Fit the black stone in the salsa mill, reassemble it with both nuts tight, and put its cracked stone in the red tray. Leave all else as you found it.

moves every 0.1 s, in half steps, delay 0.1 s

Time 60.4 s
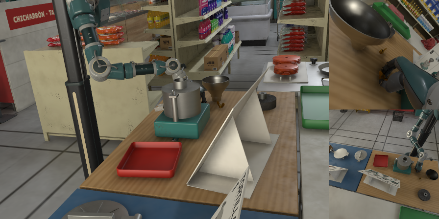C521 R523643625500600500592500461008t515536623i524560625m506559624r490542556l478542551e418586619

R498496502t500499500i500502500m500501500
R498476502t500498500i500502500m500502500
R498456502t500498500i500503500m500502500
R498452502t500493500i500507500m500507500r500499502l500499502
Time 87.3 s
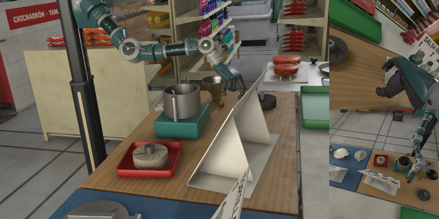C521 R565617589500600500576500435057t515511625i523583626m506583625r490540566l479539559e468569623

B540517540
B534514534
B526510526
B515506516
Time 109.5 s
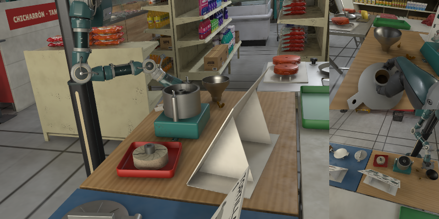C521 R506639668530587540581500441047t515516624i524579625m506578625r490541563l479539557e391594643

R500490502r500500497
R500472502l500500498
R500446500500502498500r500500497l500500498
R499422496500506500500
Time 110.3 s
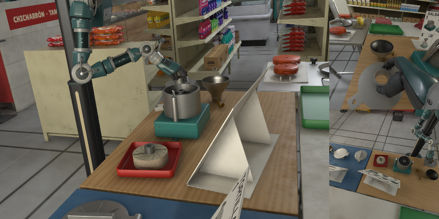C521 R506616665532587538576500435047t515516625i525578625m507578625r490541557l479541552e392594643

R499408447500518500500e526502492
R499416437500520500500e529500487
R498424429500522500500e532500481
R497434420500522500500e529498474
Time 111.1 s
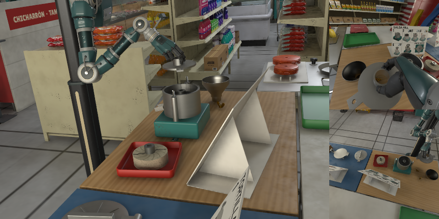C521 R505586632542587526552500415047t515516625i525578625m507578625r490542556l478542552e403594636

R496472404500520500500e515488462
R497476402500520500500e513488462
R495484400498520500500e508488465
R495488400498520500500e506486466
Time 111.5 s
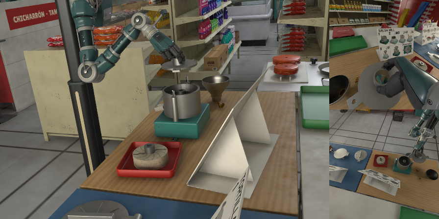C521 R504581610546587519538501408047t515516625i525578625m507578625r490542556l478542552e406591629

R497494400498518500500e503486468
R497500402498516500500t506540487i496478496m499479494r500501499l500500499e501486472
R495508412500512500500e498490475
R496514428500510498500e495492483
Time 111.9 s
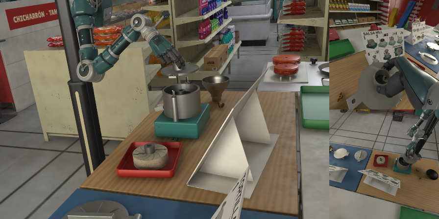C521 R504581588548587513526500404047t516516625i524578625m506577625r490543556l478542551e407588622

R496520453e493498493
R495522481498504500500e491502503
R496518499
hold
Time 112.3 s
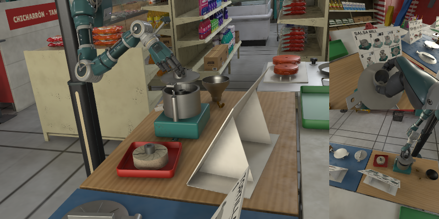C521 R503586579549587511523500403047t517515625i523578626m506577625r490543556l478542551e406588620

hold
R498496502t503541487i498478495m500481494
hold
R498498502500498500500
R498502502498496498500t502541486
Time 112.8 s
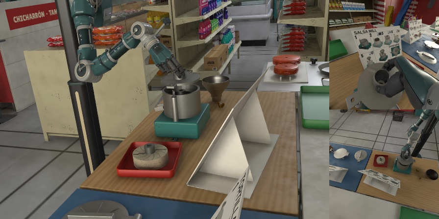C521 R503587579549587511523500403047t517515625i523578626m506577625r490543556l478542551e405588621

R498506500498494498500
R496508499498494498500
R496508499498494498500
R498508502498494500500
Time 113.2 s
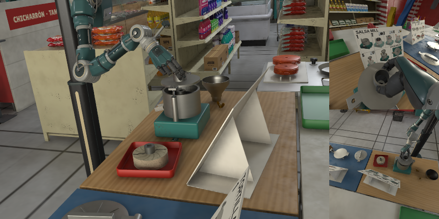C521 R503589578549586512527499404047t515516625i524578626m506577625r490543556l478542551e403588621

R498506502
R498508502
R498512502
R498496502500500500500
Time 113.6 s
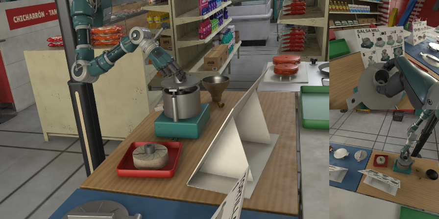C521 R503591578549586513529498404047t516516625i524578626m506577625r490543556l478542551e402588621

hold
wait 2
Rt502540486
hold
R498492502
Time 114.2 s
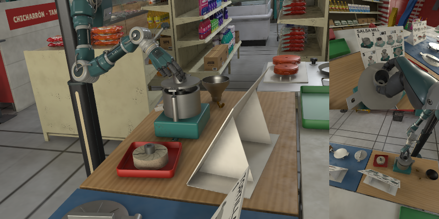C521 R503591578549586513529498404047t516515624i523578626m506577625r490543556l478542551e402588621

R497486504
R497480504
R497484504
hold
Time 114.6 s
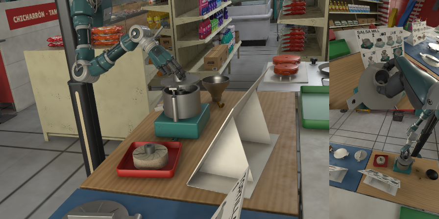C521 R503588578549586513529498404047t514516624i523578626m506577625r490543556l478542551e402588621

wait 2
R498496502
R498498502
R499502504502502500500
R501504504502506500500
R499504506
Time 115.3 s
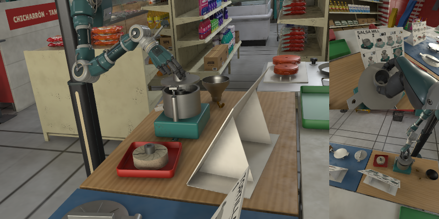C521 R503589578549586513528498404047t514516624i523578626m506577625r490543556l478542551e403588621

R495506505500502500500
R496504501
R498500498
R500498500
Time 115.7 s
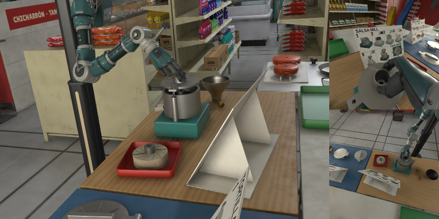C521 R503591578549586512526499403047t514516624i524578626m506577625r490543556l478542551e403589622

R502500502
R501500504
R501500506
R499502506
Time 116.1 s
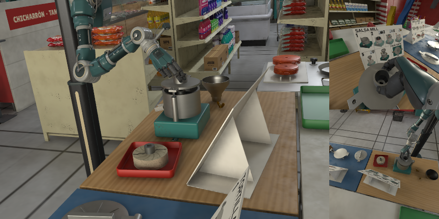C521 R504591578549586512526499403047t514515624i523578626m506577625r490543556l478542551e403589622

R497506504
R496508501
R498508500
R498508502
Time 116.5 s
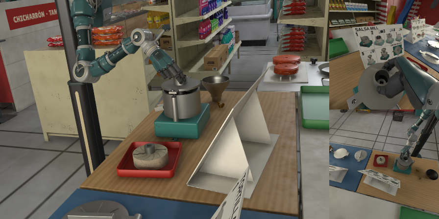C521 R503594578549586512526499403047t514515624i523578626m506577625r490543556l478542551e402589623

R498508502
R498508502
R498506502
R497508504
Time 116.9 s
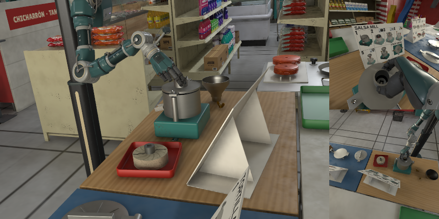C521 R503596578549586512526499403047t514515624i523578626m506577625r490543556l478542551e402589624

R497508504
R498508502
R498496502
hold
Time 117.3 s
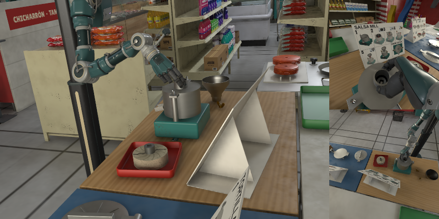C521 R503597578550586512526499403047t515515624i524578626m506577625r490543556l478542551e401590625

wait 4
Rt504539489i498479495m500482495
R499500504t502519497i499490498m500491498
Rt500499500i500501500m500499500
Rm500501500
R499496504t500499500i500502500m500502500
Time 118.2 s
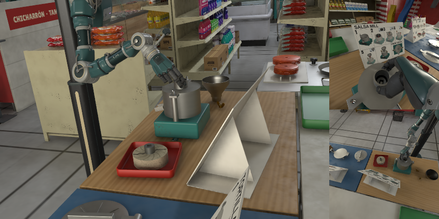C521 R503597578549586512526499403049t515514624i524578626m506578626r490543556l478542551e401590625

R499476504t500499500i500502500m500502500
R500456502t500498500i500503500m500503500
R498452502t500492500i500508500m500508500r500499502l500499501
R498460502t500489500i500512500m500513500r500498506l501498505
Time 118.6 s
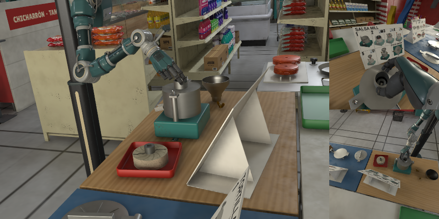C521 R504592578549586512526499403054t514512624i524581626m506581626r490543556l478542551e403589623

R498476502t501489500i500511500m500512500r500499505l501499504
Rt501494500i500505500m500505500r500499503l501499503
Rr500498504l501498503
hold
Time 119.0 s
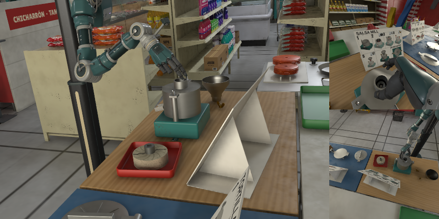C521 R504587578549586512526499403079t515500624i524594626m506594626r490541561l478539555e405588621

Rl500500502
Rr500500502
R503492507500496500500t500506500i500496499m500495499r500501502l500501502
R513480517498492502500t500512500i500491499m500489499
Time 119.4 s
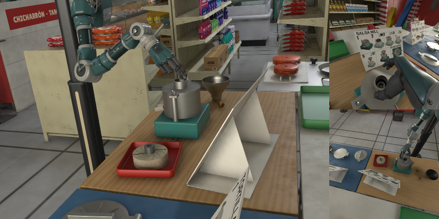C521 R504587578549586513526499404078t515500624i524593626m506593626r490539565l478539558e405588621

R531480534495484503500t500512500i500489500m500488500
R552494554491474507500t500512500i500487500m501488500
R566510566486462508500t500511500i500487500m501488500
R571522571484454509500t500510500i500490500m500495500
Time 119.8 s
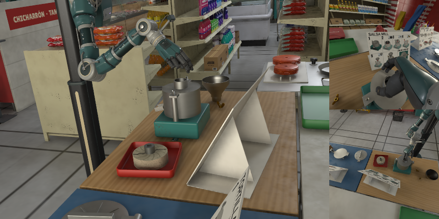C521 R512585587543589515541495409049t515515624i524579625m506578625r490540566l479539559e410587619

R567532568484450509500t500502500i500495500m500495500e530482477
R564538564484450509500t500502500i500498500e530480477
R559540561482448509500t500502500i500498500
R557542558482448509500t501513498i499493499m500494499r500500498l500500498
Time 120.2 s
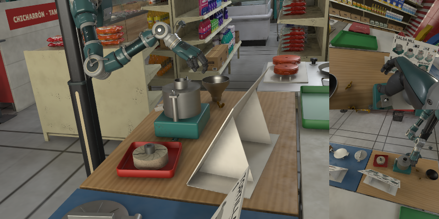C521 R527593601529594518572490431036t515520624i524571625m507572625r490540566l479539559e417583615

R555546556482448511500t500502500i500499500m500499500r500500499l501500500
R553550556484448511500i500502500m500501500r500500501l500500501
R551556555484448509500t499495501r500500501
R550564553482448509500
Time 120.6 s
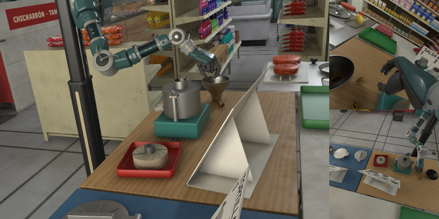C521 R539604612514598514593491466031t515524624i524570625m507570625r490540566l479539560e427579612

R546574551484450509500
R541584546484452509500
R532584536486460508500
R520574526491470505500
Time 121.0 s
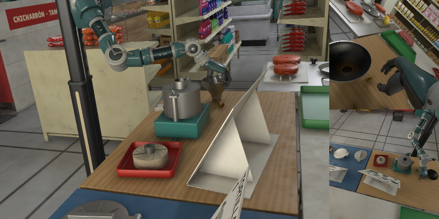C521 R549621621502600504600498502033t515523625i524571625m507571625r490540566l478539560e440575615

R507556515494480501500
R501534508496490501500
R497516504498496500500
hold
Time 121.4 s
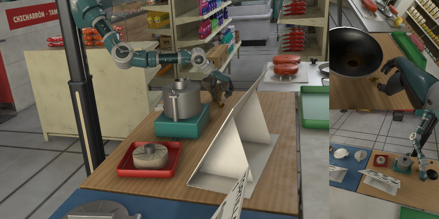C521 R551632624500600500599500515033t515523625i524571625m507571625r490540566l478539560e446574619

hold
R500498502500500500500
hold
hold
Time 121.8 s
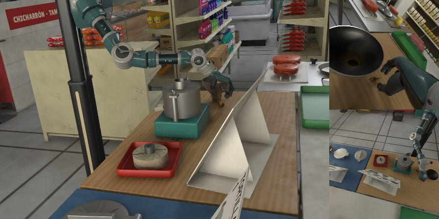C521 R551632623500600500599500515033t515523625i524571625m507571625r490540566l478539560e446574619

hold
hold
R497496504
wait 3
R495512505500498500500
